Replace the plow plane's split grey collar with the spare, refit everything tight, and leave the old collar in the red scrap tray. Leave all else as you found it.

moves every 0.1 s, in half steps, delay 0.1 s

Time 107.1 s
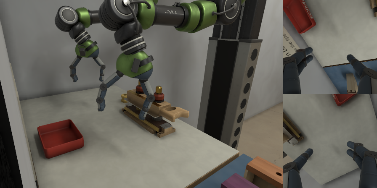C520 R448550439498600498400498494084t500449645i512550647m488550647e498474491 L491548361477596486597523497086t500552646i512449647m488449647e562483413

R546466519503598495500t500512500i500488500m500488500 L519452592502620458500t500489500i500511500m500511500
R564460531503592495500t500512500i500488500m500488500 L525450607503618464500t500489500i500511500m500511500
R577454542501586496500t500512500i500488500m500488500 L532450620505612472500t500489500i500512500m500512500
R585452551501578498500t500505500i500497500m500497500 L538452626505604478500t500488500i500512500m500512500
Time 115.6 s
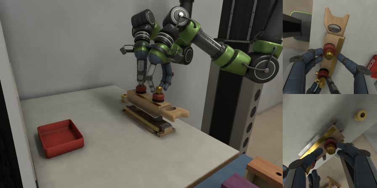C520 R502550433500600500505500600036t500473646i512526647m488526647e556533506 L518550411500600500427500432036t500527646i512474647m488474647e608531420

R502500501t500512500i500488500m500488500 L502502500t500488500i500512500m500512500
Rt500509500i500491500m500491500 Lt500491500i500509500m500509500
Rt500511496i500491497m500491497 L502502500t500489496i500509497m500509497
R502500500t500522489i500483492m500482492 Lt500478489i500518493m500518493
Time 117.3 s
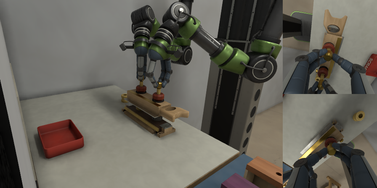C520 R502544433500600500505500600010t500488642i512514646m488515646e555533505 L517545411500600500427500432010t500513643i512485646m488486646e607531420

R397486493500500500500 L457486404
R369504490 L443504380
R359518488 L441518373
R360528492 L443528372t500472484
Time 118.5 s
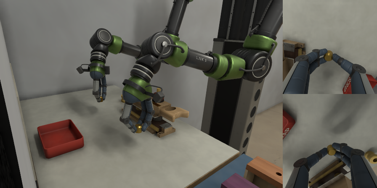C520 R460571430501600500505500600010t500488642i512514646m488515646e533529492 L500572373501600500427501432010t500513643i512485646m488486646e594527410

R505574503 L503572503
R504540501 L502540501
L502518501
hold
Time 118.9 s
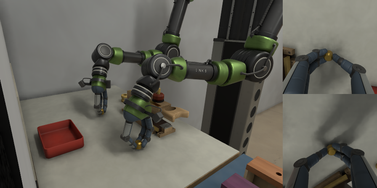C520 R460583430500600500505500600010t500488642i512514646m488515646e535530493 L500584373500600500427500432010t500513643i512485646m488486646e596528410

hold
Lt500473485i500528485
R502500501t500523488i500477489m500476488 Lt500479490i500522490m500520491
R502502501t500508497i500492497m500491497 L502500500t500493497i500508497m500507497
R502504501t500499500i500501500m500501500 L502504500t500501500i500499500m500499500
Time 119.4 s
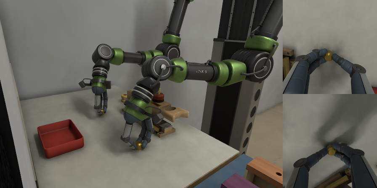C520 R460584430500600500505500600010t500487643i512514646m488515646e536530493 L500584373500600500427500432010t500513643i512485646m488486646e596528410

R502504500t500499500i500502500m500502500 Lt500501500i500498500m500498500
Rt500498499i500503500m500503500 Lt500502500i500497500m500497500
Rt500497499i500504500m500504500 Lt500503500i500496500m500496500
Rt500486501i500515500m500514500 Lt500514501i500486500m500485500
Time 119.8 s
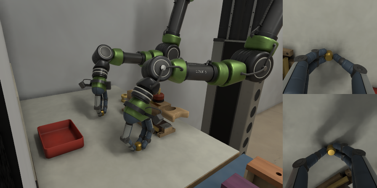C520 R460584430500600500505500600016t500484643i512516646m488518646e535530493 L500584373500600500427500432016t500516644i512483646m488484646e596528410

R502492501t500479502i500520500m500522500 L502494501t500521501i500477500m500479500
R502484501t500484502i500518500m500522499 L502486501t500516501i500476499m500481500
R500466502i500509500m500513500 L502466501i500484500
R500444502t500497501i500502501m500501501 L502444501i500498500m500498500
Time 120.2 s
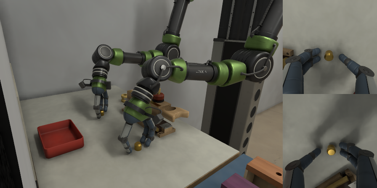C520 R461583430500600500505500600055t500465645i512536646m488539646e535530493 L500583373500600500427500432056t500535645i512461646m488464646e596528410

R500414500m500496501 L502414500i500505501m500501501
R504390499i500499500 L502390501
R508372500500502500500 L503372505
R519366501 L508366515500502500500m500501500
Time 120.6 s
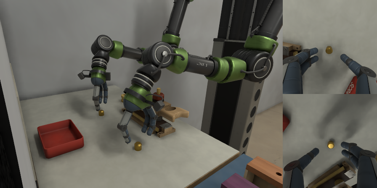C520 R460570430500600500505500600057t500463646i512536647m488537647e534530492 L500570373500600500427500432056t500536645i512463647m488463647e595528410

R540372504500508500500m500499500 L517372535500506500500
R566384506500512500500 L529384559500512500500
R593406507500518500500 L542408584500516500500
R614430510501522498500 L553430602500520500500
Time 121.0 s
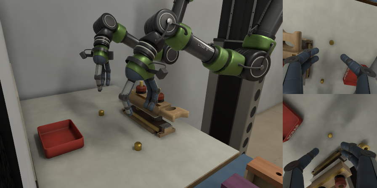C520 R465552430499600500509501600056t500463646i512536646m488537647e534530492 L502552377500600500425499434056t500536645i512464647m488464647e594527411

R629450511501526498500 L558450615500522500500
R635466511500528498500 L560466621501524498500
R637478511500528500500 L560480623501524498500
R631496510500526500500 L557496618501524498500
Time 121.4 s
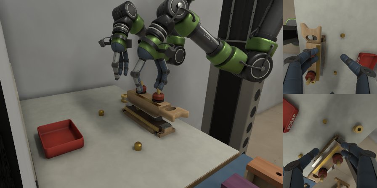C520 R484543432500600500522500598056t500463646i512536646m488536647e545532496 L510543394499600499418499443056t500536645i512464647m488464647e600529416

R599536508500520500500 L544538590502518500500
R563574505 L529576557
R530590503 L515590527
R511580501 L507580511
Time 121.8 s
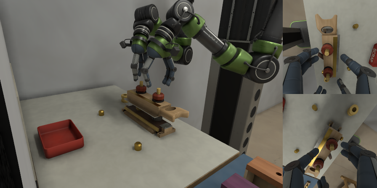C520 R501546433499600500533500594056t500463646i512536646m488536647e556533507 L517546410500600500412500452056t500536645i512464647m488464647e609531419

R504552501 L503552503500502500500
R502526501
hold
hold
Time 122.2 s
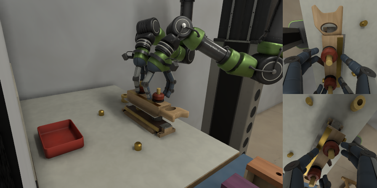C520 R502557433500600500534500594056t500463646i512536646m488536647e560532511 L518557411500600500412500453056t500536645i512464647m488464647e614532419

R502500501
L502500500
R502502501t500508500i500492500m500492500 L500502500t500492500i500508500m500508500
R502508501t500512500i500488500m500488500 L500504500t500488500i500512500m500512500
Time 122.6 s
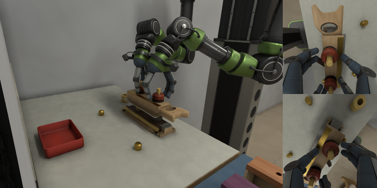C520 R502557434500600500534500594056t500463646i512536646m488536647e561532512 L518557411500600500412500453055t500536645i512464647m488464647e614532419

R502510501t500512500i500488500m500488500 L500506500t500488500i500512500m500512500
Rt500502500i500499500m500499500 Lt500499500i500501500m500501500
Rt500512496i500492498m500491497 Lt500489497i500508498m500508498
Rt500527488i500479493m500478492 Lt500474489i500521493m500520493
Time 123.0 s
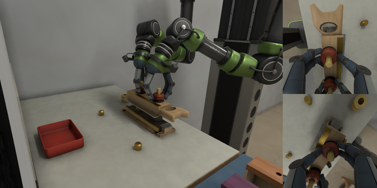C520 R502558434500600500534500594037t500473646i512527647m488527647e561532512 L518558411500600500412500453038t500527645i512473647m488473647e614532419

Rt500539478i500468487m500468487 Lt500462479i500532487m500531487
Rt500538479m500468487 Lm500531487
R502498501500502500500i500469487m500467486 Lt500463480i500534486m500533487
hold
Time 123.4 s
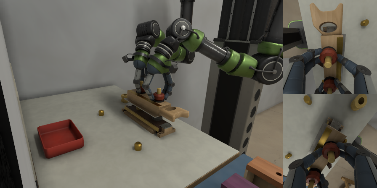C520 R502558434500600500534500594032t500477644i512525646m488526646e561532512 L518558411500600500412500453032t500523643i512474646m488475646e614532419

hold
hold
R502498501500492500500 L502498500500492502500
R502498500498478500500 L502498500500478502500
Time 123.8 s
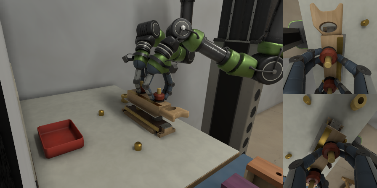C520 R502558434500600500534500594032t500476644i512525646m488526646e561532512 L518558411500600500412501453032t500523643i512474646m488475646e614532419

R500498500498462500500 L502498500499462502500
R500498500498450500500 L500498502498448500500
R500498500500442500500 L500498502498442500500
R500498500500438500500 L500498502500438500500
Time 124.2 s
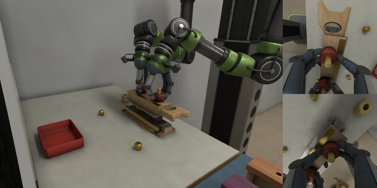C520 R502558434500600500511500599032t500477644i512525646m488526646e560533510 L518558411500600500426500433032t500523643i512474646m488475646e612532420

R500498500500436500500 L500498502499436502500
R502498501498436500500 L502498500499436502500
R502498501498438500500 L504498499498438500500
R504498501498444499500 L504498499498444500500
